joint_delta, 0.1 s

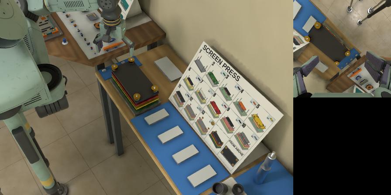R joints -86 110 58 123 55 103 89, 537 97 221, 1 0 -100, -70 71 0, 120. Torso joints 530. Camera 154 -799 1099, 32 55 -77, 86 -51 -1

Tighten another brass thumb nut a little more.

done
